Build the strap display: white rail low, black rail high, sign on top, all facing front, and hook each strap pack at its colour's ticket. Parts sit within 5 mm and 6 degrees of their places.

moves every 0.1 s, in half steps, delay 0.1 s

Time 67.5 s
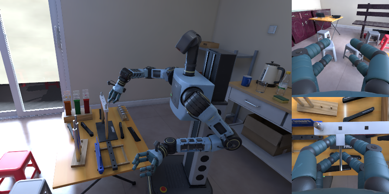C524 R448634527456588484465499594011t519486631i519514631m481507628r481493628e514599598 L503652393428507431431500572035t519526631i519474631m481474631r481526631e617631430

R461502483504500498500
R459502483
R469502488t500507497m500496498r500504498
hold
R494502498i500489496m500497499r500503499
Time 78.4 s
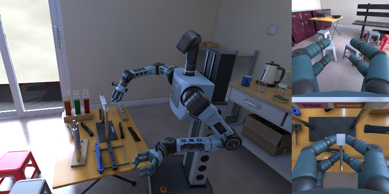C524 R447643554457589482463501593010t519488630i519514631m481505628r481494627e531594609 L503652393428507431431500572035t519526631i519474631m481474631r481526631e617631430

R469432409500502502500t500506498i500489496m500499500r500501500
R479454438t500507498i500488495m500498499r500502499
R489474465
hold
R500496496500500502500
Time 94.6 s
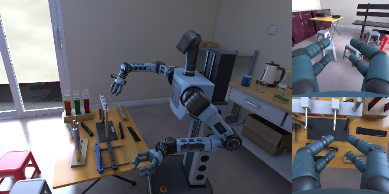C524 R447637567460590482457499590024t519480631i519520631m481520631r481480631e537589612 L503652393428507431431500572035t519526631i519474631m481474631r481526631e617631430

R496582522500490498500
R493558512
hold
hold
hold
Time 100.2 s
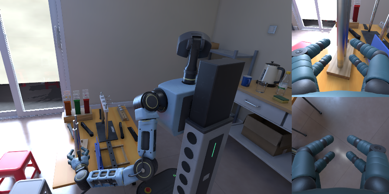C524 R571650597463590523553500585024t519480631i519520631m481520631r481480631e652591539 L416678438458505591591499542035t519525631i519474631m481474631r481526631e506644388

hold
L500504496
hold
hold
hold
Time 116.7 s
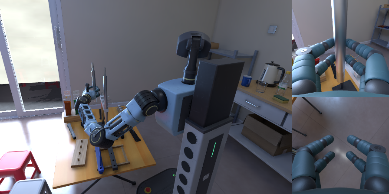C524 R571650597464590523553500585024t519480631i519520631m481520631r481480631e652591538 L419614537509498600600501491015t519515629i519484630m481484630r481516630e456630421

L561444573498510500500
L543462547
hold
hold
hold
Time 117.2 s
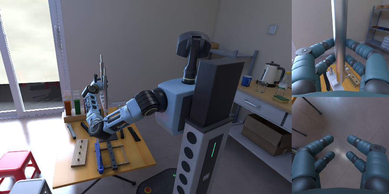C524 R571650597463590523553500585024t519480631i519520631m481520631r481480631e652591538 L428606548515500599599501485015t519515629i519484630m481484630r481516630e453627428

hold
hold
L495500512498500502500
L486500525
L481502539t500480491m500534479
L477502544498500502500
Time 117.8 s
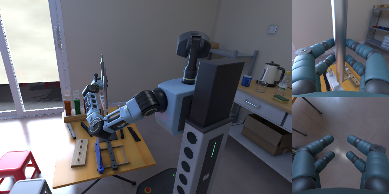C524 R571649597463590523553500585024t519480631i519520631m481520631r481480631e652591538 L428606550515500599599501485015t519515629i519484630m481484630r481516630e453626430

L477504546
L477504546496500502500
L477504544
L479504543
L484502529
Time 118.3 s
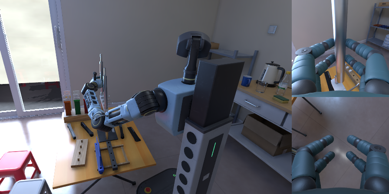C524 R571650597463590523553500585024t519480631i519520631m481520631r481480631e652590538 L423607560515502599599502485015t519515629i519484630m481484630r481516630e454622443

L493502518
L496502506
L498506500
L500512498
L500516498
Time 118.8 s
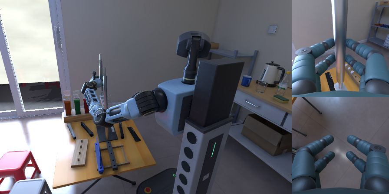C524 R571650597463590523553500585024t519480631i519520631m481520631r481480631e652590538 L421608563515503599599502485015t519515629i519484630m481484630r481516630e454621446

L500514498
hold
L500502496498500500500
hold
hold
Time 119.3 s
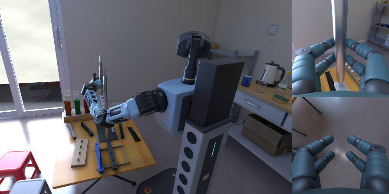C524 R571650597463590523553500585024t519480631i519520631m481520631r481480631e652590538 L421611563515503599599502485015t519515629i519484630m481484630r481516630e455622446

hold
L500514498
L500528498
L500540498e508510503
L500542498e508510503
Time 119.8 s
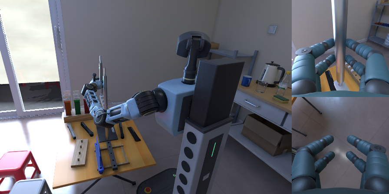C524 R571650597463590523553500585024t519480631i519520631m481520631r481480631e652591538 L421613563515504599599502485015t519515629i519484630m481484630r481516630e455623446

L502532498
hold
hold
hold
hold
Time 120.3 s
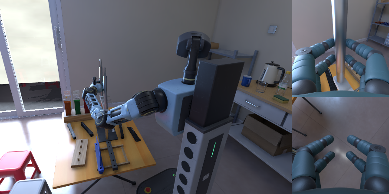C524 R571650597463590523553500585024t519480631i519520631m481520631r481480631e652591538 L421618563515504599599502485015t519515629i519484630m481484630r481516630e456624446

Lt500485494i500525487m500527485r500475487
Lt500495498i500509497m500510496r500491497
Lt500501500i500499500m500499500r500501500
Lt500503500i500497500m500497500r500503500
Lt500505500i500495500m500495500r500505500
Lt500508501i500492500m500491500r500508500
Lt500507501
Lm500495500
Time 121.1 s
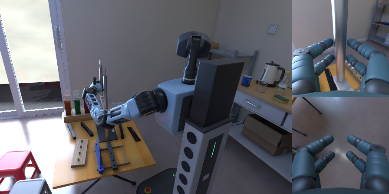C524 R571650597463590523553500585024t519480631i519520631m481520631r481480631e652591538 L421618563515504599599502485029t519523630i519477630m481477631r481523630e456624446

L498498494i500499501
L496498476i500500501r500501501
L492498451
L486496425500496502500
L477494404496490502500
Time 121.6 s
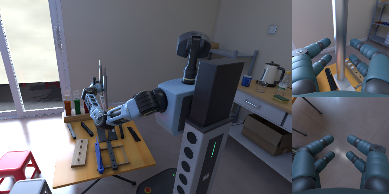C524 R571650597463590523553500585024t519480631i519520631m481520631r481480631e652591538 L420618559515504599599502485035t519525631i519474631m481474631r481526631e455626441

L465494399490478503500
L453492398484468503500
L443494402480458503500
L435496403480454501500e465438381
L427500396482452501500e468428385
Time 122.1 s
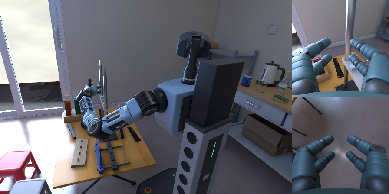C524 R571650597463590523553500585024t519480631i519520631m481520631r481480631e652591538 L413618543500511599600503500035t519525631i519474631m481474631r481526631e451625423

L422506390484452499500
L417510382486452497500
L417510378488452495500
L423512374490450493500
L431512371493448491500e535512432
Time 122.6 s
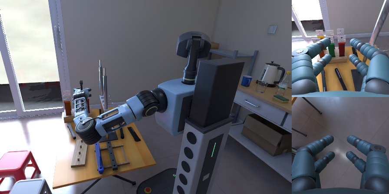C524 R571650597463590523553500585024t519480631i519520631m481520631r481480631e652591538 L395620519466523591594503534035t519525631i519474631m481474631r481526631e448611399

L446512368493446491500
L458510365493444491500
L469510371492448493500
L478508386494454494500
L486506419496468496500
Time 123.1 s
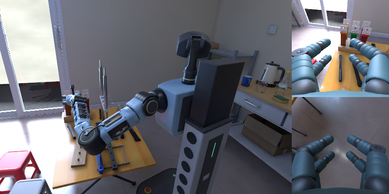C524 R571649597463590523553500585024t519480631i519520631m481520631r481480631e652591538 L386622496441530575579501562035t519525631i519474631m481474631r481526631e458619389

hold
L496504476
hold
hold
hold
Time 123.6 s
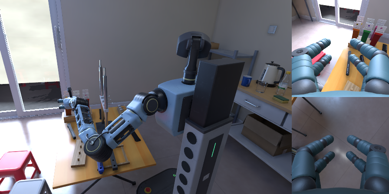C524 R571650597463590523553500585024t519480631i519520631m481520631r481480631e652591538 L385622488434531568572500570035t519525631i519474631m481474631r481526631e461622387

L500498498
R500490498e500490500 L500488498e500488500
R500472498e500474500 L500472498e500472500
R500452498e500456500 L500452498e498454500
R502438498e500446500 L500438498e498444500
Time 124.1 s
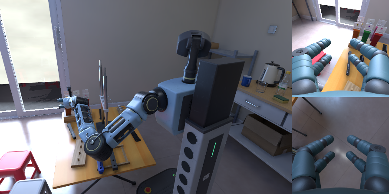C524 R571646597463590523553500585024t519480631i519520631m481520631r481480631e652588538 L385619488434532568571500570035t519525631i519474631m481474631r481526631e461619387

R502430500e500440500 L500430498e496438502
R502432500e500440500 L500432498e498438502
R502442500e498440502 L502442498e500440500
R500460498e498452502 L502460498e504452500
R500478498 Le502470500
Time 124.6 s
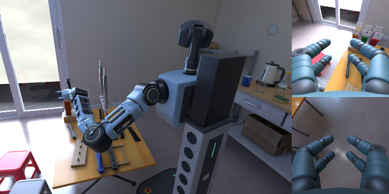C524 R571635597463590523553500585024t519480631i519520631m481520631r481480631e652577538 L385608488434532568572500570035t519525631i519474631m481474631r481526631e461608387

hold
hold
hold
B500499501
B502492510
B505481525
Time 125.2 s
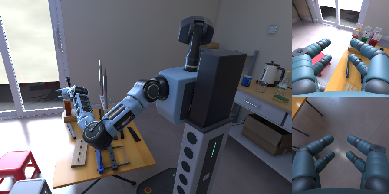C524 R571634597463590523553500585024t519480631i519520631m481520631r481480631e652575540 L385607487433532568571500570035t519525631i519474631m481474631r481526631e463606387

B510468542
B513458556
B516450566
B517446572
B517446572
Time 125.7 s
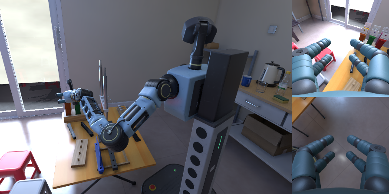C524 R555634612460590516537500593024t519480631i519520631m481520631r481480631e644575574 L392607471422532555558500582035t519525631i519474631m481474631r481526631e489606386

B516450567
B514457557
B510467544
B506480527
B503491512
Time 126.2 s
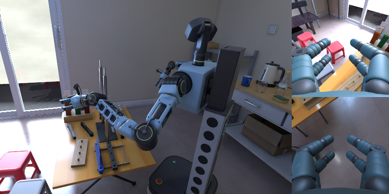C524 R535634626457590508518500598024t519480631i519520631m481520631r481480631e632575600 L402607455413532538541501591035t519525631i519474631m481474631r481526631e510606389

B504492504
B510483505
B517470510
B523460514
B528452517
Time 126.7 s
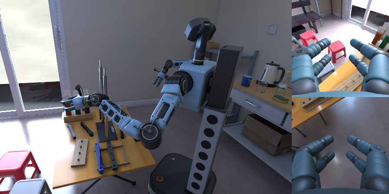C524 R530633634457590507514499599024t519480631i519520631m481520631r481480631e627575617 L404607458412532535537500593035t519525631i519474631m481474631r481526631e515606401

B532446520
B534443521
B534443521
L502498500 B532445520
B529450518
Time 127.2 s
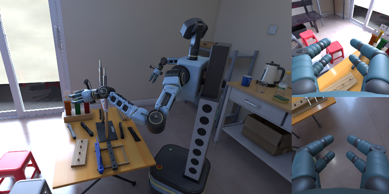C524 R521634660457590504508500600024t519480631i519520631m481520631r481480631e620575645 L406607476410532529531500595035t519525631i519474631m481474631r481526631e521606423

B526457516
B521465513
B514476509
B506488504
hold
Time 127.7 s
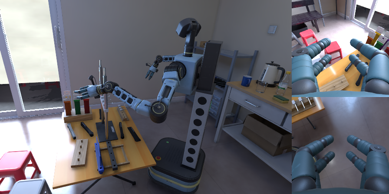C524 R512634681457590501503500600024t519480631i519520631m481520631r481480631e611575672 L407607492408532524526501597035t519525631i519474631m481474631r481526631e525606444

hold
hold
hold
hold
hold
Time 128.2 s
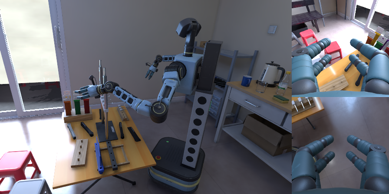C524 R512634681457590501503500600024t519480631i519520631m481520631r481480631e611575671 L408607491408532524526500597035t519525631i519474631m481474631r481526631e525606444

hold
hold
hold
L487488487500508502500t500506501i500495500m500495501r500505500
L472474474502514504500
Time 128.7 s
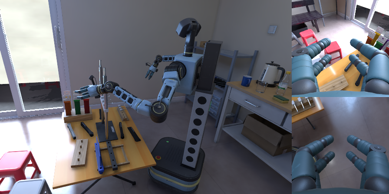C524 R512634681457590501503500600024t519480631i519520631m481520631r481480631e611575671 L407607491408532525526500596037t519527631i519474631m481473631r481527631e525606444

L457462461503520508500i500495500m500496500
L449456454503524508500
L453456456503522508500
L457458461503518508500
L464462467503514508500
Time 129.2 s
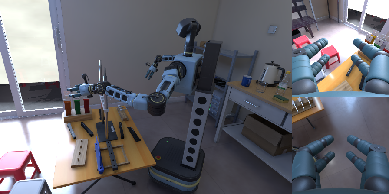C524 R512634681457590501503500600024t519480631i519520631m481520631r481480631e611575671 L399600484412527538540500592046t519531632i519469631m481469631r481531631e520588437

L466468467504512506500
L463466463504514506500e469488512
L459462459504518506500e462512523
L451456454505522508500
L449452456505524510500
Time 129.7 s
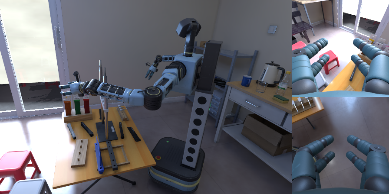C524 R512634681457590501503500600024t519480631i519520631m481520631r481480631e611575671 L391594477415523547549500587046t519531632i519469631m481469631r481531631e513586440

L453454462505524510500
L460460473505522508500
L475470484504514506500
hold
L496490498
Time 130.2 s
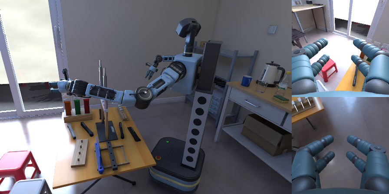C524 R512634681457590502503500600024t519480631i519520631m481520631r481480631e611575671 L384587471421518559559500580046t519531632i519469631m481469631r481531631e502589449

hold
hold
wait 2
L504498506494502502500
L505504518481508507500
L507516537459516513500e496488500
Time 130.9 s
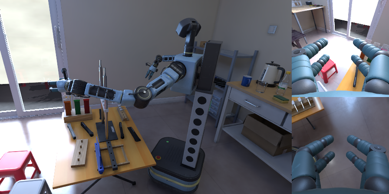C524 R512634681457590501503500600024t519480631i519520631m481520631r481480631e611575671 L383587471421518559560500580046t519531632i519469631m481469631r481531631e502589449

L514530557432526523500e496482496
L523550574405538531500e499476492
L534570583383554539500e499468490
L548596582364570546500e501466488
L563622573352586549500e503462486
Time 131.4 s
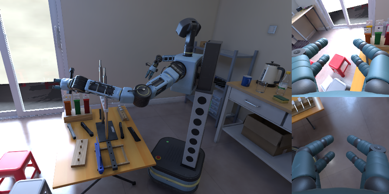C524 R512634681457590502503500600024t519480631i519520631m481520631r481480631e611575671 L386596484429536560570549552046t519531632i519469631m481469631r481531631e502585448

L582650552342604550500e505462484
L600670527340620548500e513462481
L623686495342636542500e518462477
L643696466351648533500e524468476
L661696440362656520500e526470474
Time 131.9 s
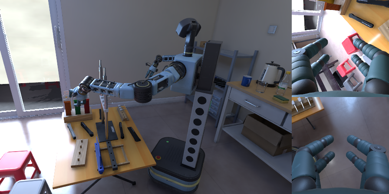C524 R512634681457590501503500600024t519480631i519520631m481520631r481480631e611575671 L403626491450574545541566437046t519531632i519469631m481469631r481531631e505577443

L676688421377658507500e532474472
L687674410396656496500e536478475
L693654408415650486500
L691632414433638479500
L680608425450624474500
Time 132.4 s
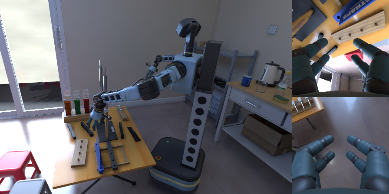C524 R512634681457590501503500600024t519480631i519520631m481520631r481480631e611575671 L437661476478596515450502413046t519531632i519469631m481469631r481531631e512572438

L661586438464604473500e527490486
L634564452474584476500e521494490
L601546467483562481500
L564526481491538487500
L535514491497520492500
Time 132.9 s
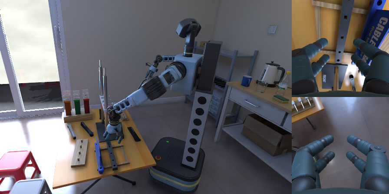C524 R512634681457590501503500600024t519480631i519520631m481520631r481480631e611576671 L465676465497600501409498459046t519531632i519469631m481469631r481531631e516570436

hold
hold
hold
hold
L490510503
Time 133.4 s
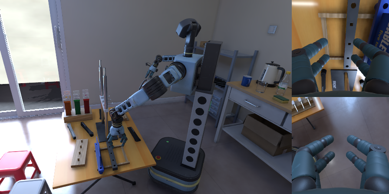C524 R512634681457590501503500600024t519480631i519520631m481520631r481480631e611576671 L468677464500600500407500464046t519531632i519469631m481469631r481531631e516570436

L479522508
L465538515
L456548521
L454550521498500500500
L458544519
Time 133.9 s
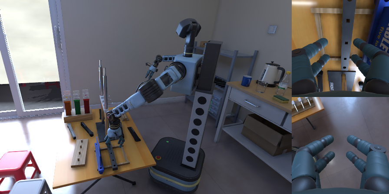C524 R512634681457590501503500600024t519480631i519520631m481520631r481480631e611576671 L461684467501600500407501464046t519531632i519469631m481469631r481531631e511577439

L473528514498500502500
L485514507
hold
hold
L500500500
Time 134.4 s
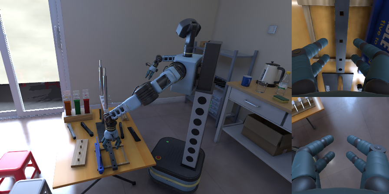C524 R512634681457590501503500600024t519480631i519520631m481520631r481480631e611576671 L458687468500600499407500464046t519531632i519469631m481469631r481531631e508581442

hold
L500502500
L500518500
L500534498
L500552498502502500500
L500558498
L500562498
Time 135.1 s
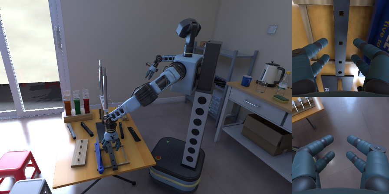C524 R512634681457590501503500600024t519480631i519520631m481520631r481480631e611576671 L457693468500600500407500464046t519531632i519469631m481469631r481531631e506585444

L502558498
L502542498
hold
hold
hold
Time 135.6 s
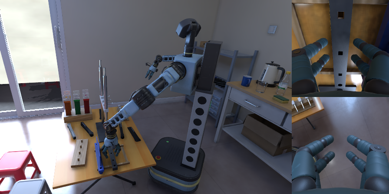C524 R512634681457590501503500600024t519480631i519520631m481520631r481480631e611576671 L458702468500600500406501465046t519531632i519469631m481469631r481531631e504590447

hold
Lt500493500i500506500m500506501r500494500
Lt500487500i500512500m500512501r500488500
Li500512500m500512500r500488500
Lt500493497i500511497m500511497r500489497
Lt500486495i500521492m500521492r500479492
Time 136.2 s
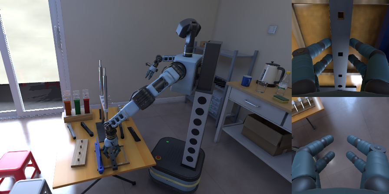C524 R512634681457590501503500600024t519480631i519520631m481520631r481480631e611576671 L458702468500600500406500465028t519521632i519477631m481478632r481522632e504590447

Lt500482492i500528487m500527487r500473487
Lt500480492i500529486m500529486r500471486
L502496500t500480491i500531485m500531485r500470485
L500492500t500480491i500532484m500531484r500469484
L500476500m500532484
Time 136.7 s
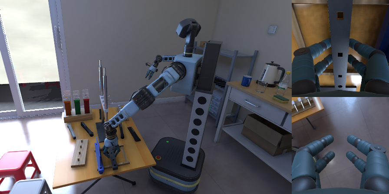C524 R512634681457590501503500600024t519480631i519520631m481520631r481480631e611576671 L458702468500600500406500465023t519519630i519480631m481480631r481520630e504590447

L500458500t500479491i500533483m500532483r500468484
L502436500m500533483
L500418502r500468483
L487400507
L471384516
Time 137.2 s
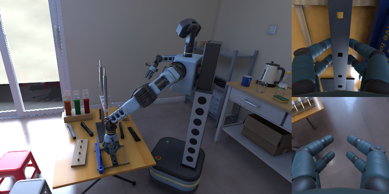C524 R512634681457590501503500600024t519480631i519520631m481520631r481480631e611576671 L457690468500600500406500465023t519519630i519480631m481480631r481519630e507583443

L454372523
L442366530
L433364535
L429364539500498500500
L427364541
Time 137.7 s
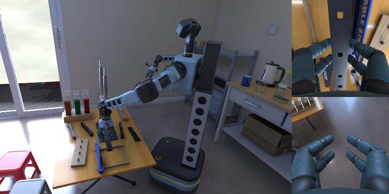C524 R512634681457590501503500600024t519480631i519520631m481520631r481480631e611576671 L448668473500600500406500465023t519519630i519480631m481480631r481519630e508577441

L427364541
L429364541
L431364543500498498500e453498539
L435364543e446496546
L439362544e442488552
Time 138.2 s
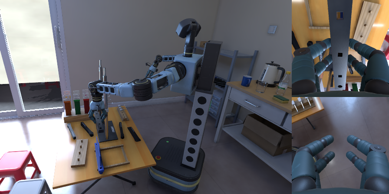C524 R512634681457590502503500600024t519480631i519520631m481520631r481480631e612576671 L433640481500600500407500463023t519519630i519480631m481480631r481519630e501577447

L444360546
L448356546498500500500
L456354547498498500500
L464354548496498498500
L474354550
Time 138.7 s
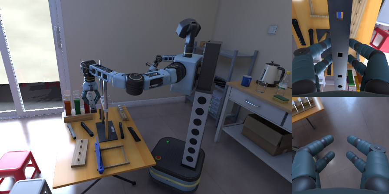C524 R512634681457590502503500600024t519480631i519520631m481520631r481480631e612576671 L423613490501600499407501463023t519519630i519480631m481480631r481519630e490573458

L484352551
L494352554498500498500e465430572
L506352557496500498500e479408565
L518354557496498498500e492384558
L530356558496498498500e506372553
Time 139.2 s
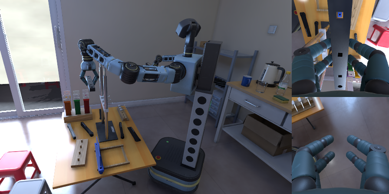C524 R512634681457590502503500600024t519480631i519520631m481520631r481480631e612576671 L421586501503600498407502463023t519519630i519480631m481480631r481519630e484559471

L542358557498498498500e519372547
L552364558e529376544
L564380561e536394535
L574402564e539414521
L583440564504502502500e534440495
